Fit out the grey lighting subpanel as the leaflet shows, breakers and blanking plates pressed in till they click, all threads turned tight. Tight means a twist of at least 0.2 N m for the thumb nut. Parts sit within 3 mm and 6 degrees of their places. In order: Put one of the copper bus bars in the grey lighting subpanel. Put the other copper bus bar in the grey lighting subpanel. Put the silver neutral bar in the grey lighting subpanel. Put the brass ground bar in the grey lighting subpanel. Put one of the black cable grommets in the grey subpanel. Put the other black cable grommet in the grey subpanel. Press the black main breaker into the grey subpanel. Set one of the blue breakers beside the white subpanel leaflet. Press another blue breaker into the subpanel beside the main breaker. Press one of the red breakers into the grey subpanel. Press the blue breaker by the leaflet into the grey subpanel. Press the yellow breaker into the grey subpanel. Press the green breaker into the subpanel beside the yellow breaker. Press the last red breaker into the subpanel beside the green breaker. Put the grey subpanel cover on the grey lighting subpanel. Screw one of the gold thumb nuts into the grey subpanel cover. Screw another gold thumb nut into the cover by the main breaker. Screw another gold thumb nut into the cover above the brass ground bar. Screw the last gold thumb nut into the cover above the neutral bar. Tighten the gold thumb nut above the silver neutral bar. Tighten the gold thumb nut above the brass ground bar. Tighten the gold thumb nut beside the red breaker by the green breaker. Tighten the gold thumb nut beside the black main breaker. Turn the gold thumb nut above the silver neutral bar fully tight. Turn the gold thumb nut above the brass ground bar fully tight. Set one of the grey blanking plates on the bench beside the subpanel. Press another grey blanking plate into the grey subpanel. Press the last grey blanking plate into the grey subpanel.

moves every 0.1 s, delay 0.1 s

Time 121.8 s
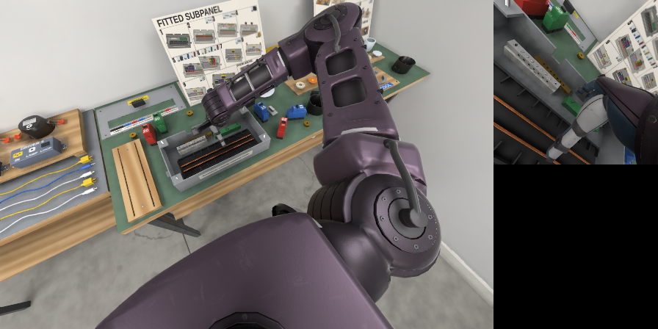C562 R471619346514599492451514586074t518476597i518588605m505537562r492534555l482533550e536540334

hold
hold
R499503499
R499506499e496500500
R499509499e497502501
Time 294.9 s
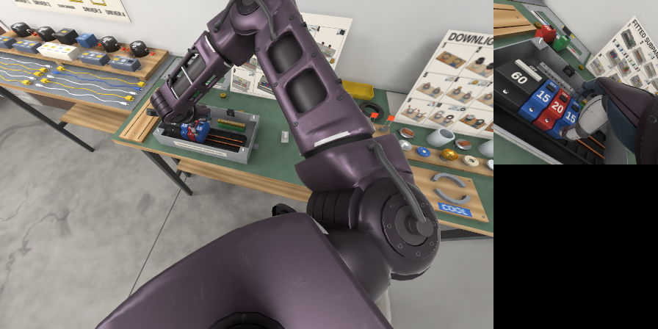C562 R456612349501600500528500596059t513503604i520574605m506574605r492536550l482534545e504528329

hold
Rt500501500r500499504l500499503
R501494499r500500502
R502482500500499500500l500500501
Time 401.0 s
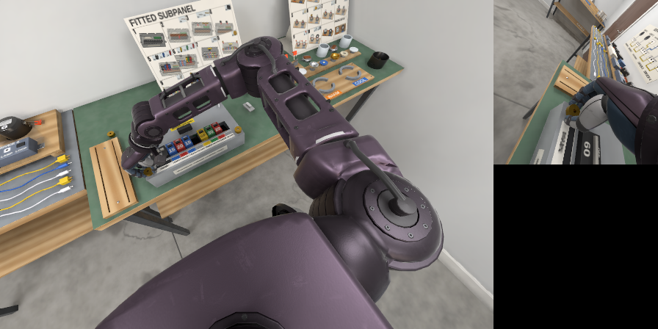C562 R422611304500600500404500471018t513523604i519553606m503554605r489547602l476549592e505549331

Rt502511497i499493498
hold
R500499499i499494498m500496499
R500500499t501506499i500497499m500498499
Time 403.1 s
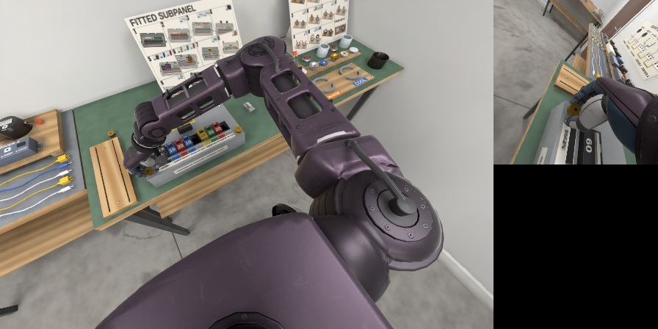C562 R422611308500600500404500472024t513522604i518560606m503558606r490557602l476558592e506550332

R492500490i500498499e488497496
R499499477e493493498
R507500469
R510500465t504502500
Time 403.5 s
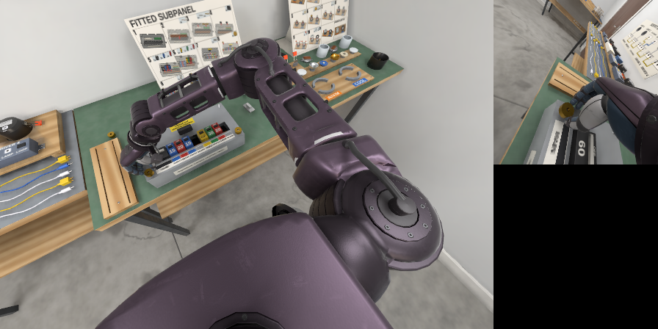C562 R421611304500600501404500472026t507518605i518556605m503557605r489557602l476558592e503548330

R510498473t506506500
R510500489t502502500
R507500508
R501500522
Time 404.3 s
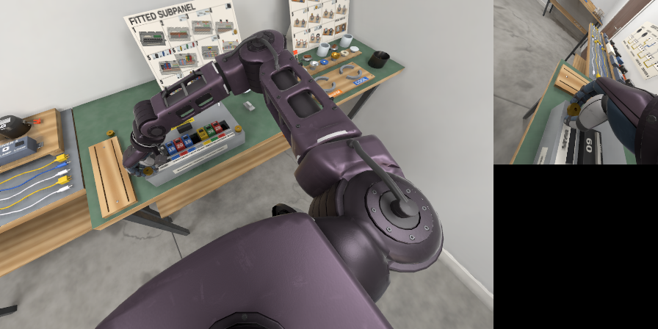C562 R423610307500600500404500472024t513522605i518560606m503558606r489557602l476558592e506548332

R492500490e488495496
R500500476e493493498
R507499469e497493499
R510500465t504502500
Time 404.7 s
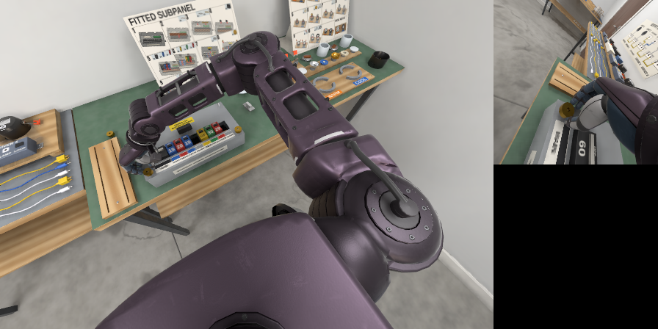C562 R421611304500600501404500472026t507518605i518557605m503557605r489557602l476558592e503547330

R510499473t506505499
R510500489
R507500508t501500500
R501501522
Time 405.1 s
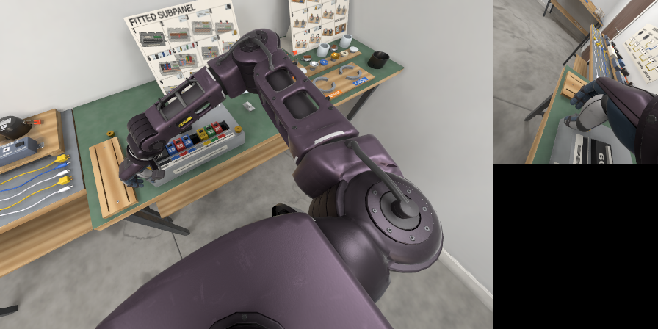C562 R425611296500600501404500472022t513523604i518557605m503557605r489557602l476558592e505546331

R494500530
R491500534
R489500525
R488500510
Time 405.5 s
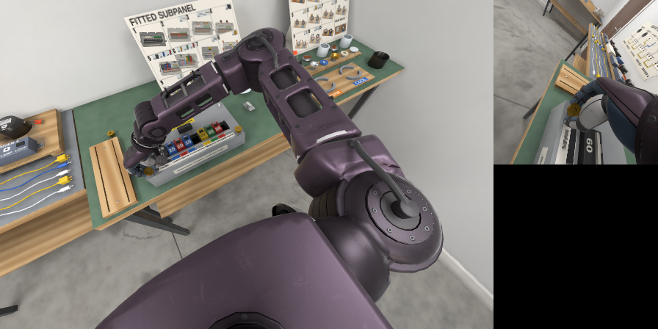C562 R423611307500600500404500472025t513522605i518560606m503558606r490557602l476558592e506547332

R492500490
R500499477e494493498
R506499470e495491498
R509500465
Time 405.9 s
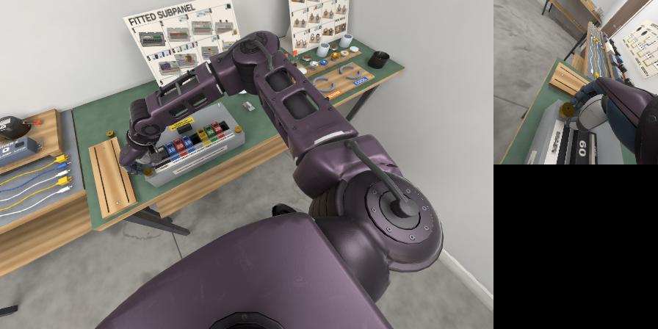C562 R421612304500600501404500472026t509518605i518557605m503557605r489557602l476558592e503546330

R510500472t504505499
R511499489
R507500508t500501500
R500501522
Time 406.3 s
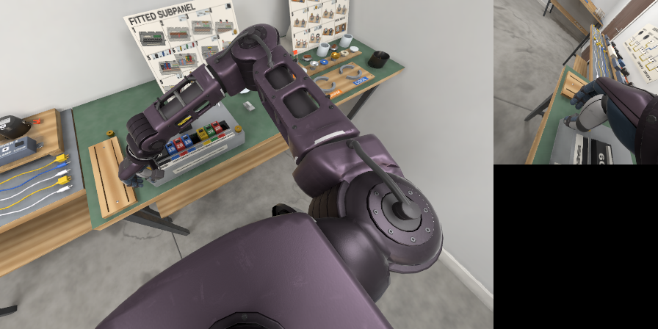C562 R425610296500600501404500472022t513522604i518557605m503557605r489557602l476558592e504545331

R494500531
R491500534
R490500525
R488501510
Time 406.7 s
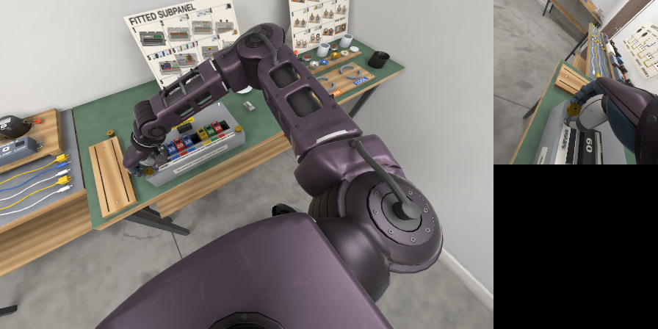C562 R423610307500600500404500472024t513522605i518560606m503558606r489557602l476558592e505546332

R492500490
R499499476e492493497
R506499469e495491498
R509499465e495495498
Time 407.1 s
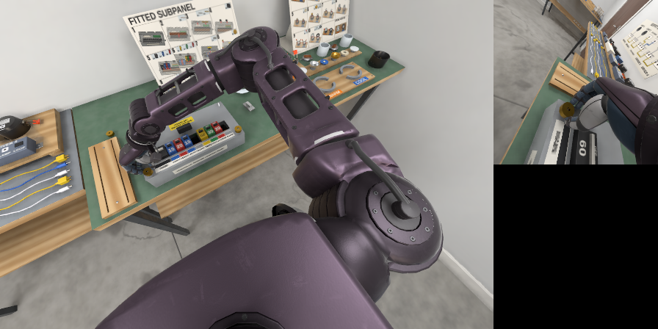C562 R421611304500600501404500472026t508518605i518557605m503557605r489557602l476558592e502544330

R510500472t505505499e500499500
R511500489e506498502
R507500509t500501500
R500500522
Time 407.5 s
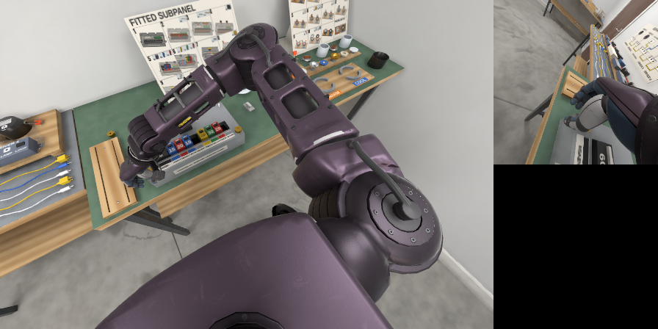C562 R425611296500600501404500472022t513522604i518557605m503557605r489557602l476558592e504543331

R494500530
R491500534
R490500525
R488501510
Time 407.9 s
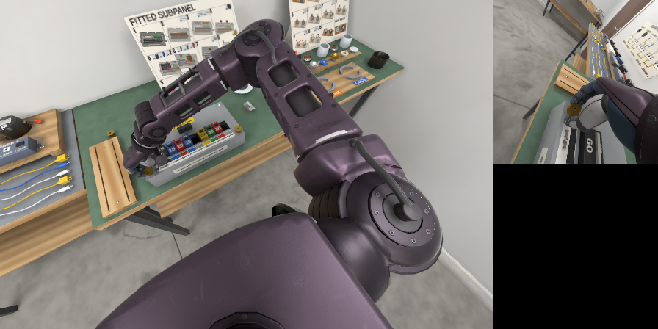C562 R422611307500600500404500472024t513522605i518560606m503558606r490557602l476558592e505544331

R492500490
R500500476
R506499469
R509500465e496492498
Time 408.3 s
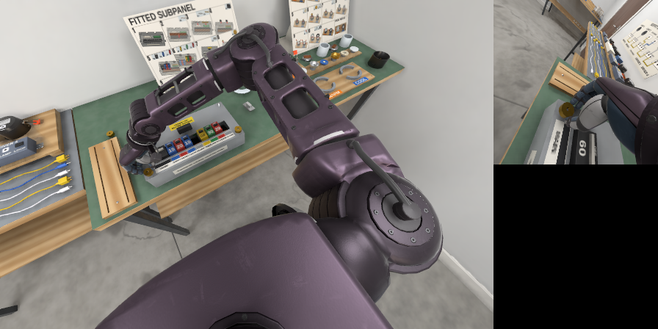C562 R421611303500600501404500472026t508519605i518557605m503557605r489557602l476558592e502543330

R510499473t506505499
R511500489t502502499
R507500508
R500500522
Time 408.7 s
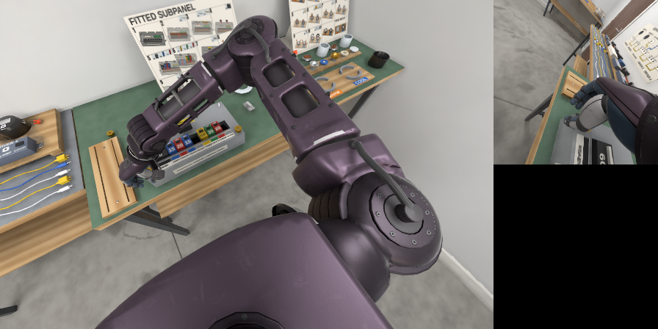C562 R425611296500600501404500472022t513523604i518557605m503557605r489557602l476558592e503542331

R494500530
R491500534
R490501526
R488501510t499500501
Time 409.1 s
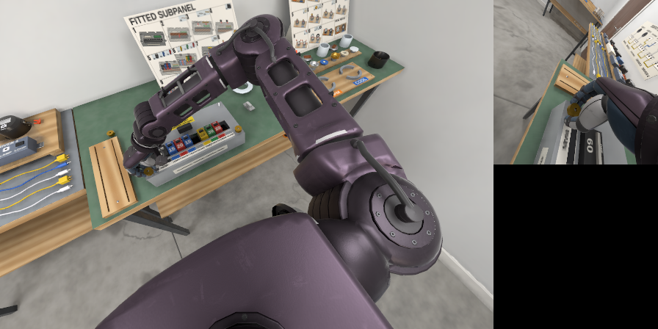C562 R422611307500600500404500472024t513522604i518560606m503558606r489557602l476558592e504543331

R492500490
R500499476e491490496
R504499477
R503500485t504501500
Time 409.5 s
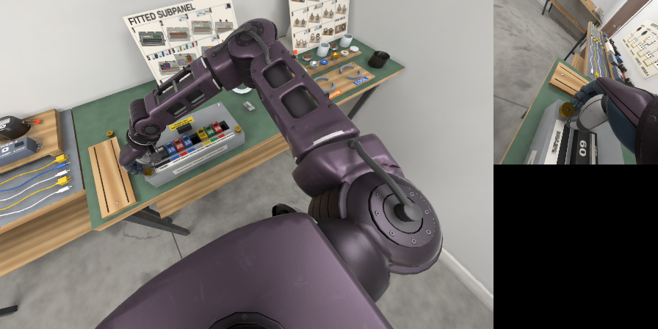C562 R421611304500600501404500472025t507519605i518557605m503557605r489557602l476558592e501541329

Rt507505499
Rt507506499
Rt504506498
R500499496t502506499
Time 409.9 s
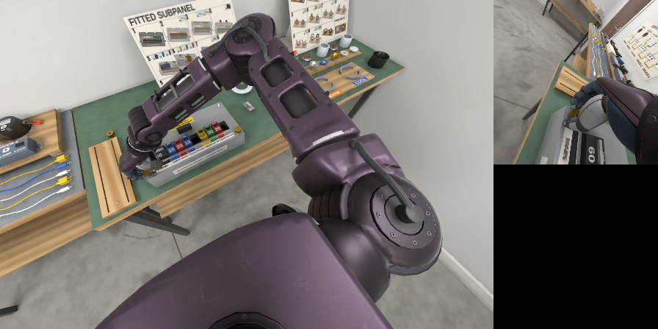C562 R421611302500600500404500472025t514520605i518557605m503557605r489557602l476558592e500541330

R504499485
R507499476t500505499
R510500483t498501500
R510500498t498498500
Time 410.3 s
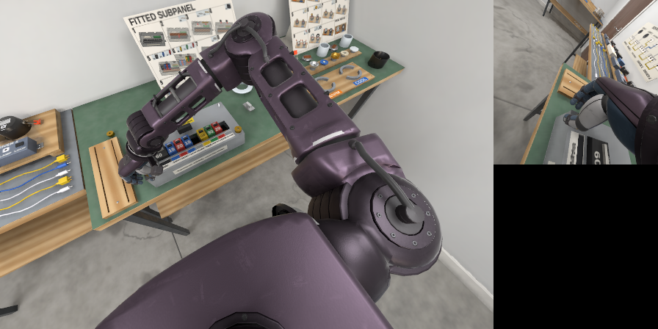C562 R423611296500600500404500472019t515525604i518557605m503557605r489557602l476558592e501541330

R504500516t498497501
R497500527
R492500532
R491501531
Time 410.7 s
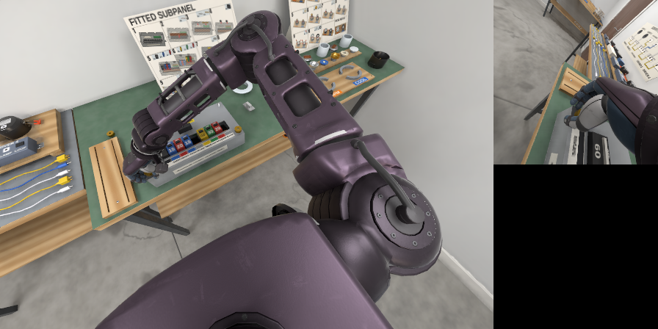C562 R424611303500600500404500472024t513522605i518557605m503560606r489558603l476558592e503541331

R489501517m500496499
R490500501m500499500e489499496
R496500487
R503501483
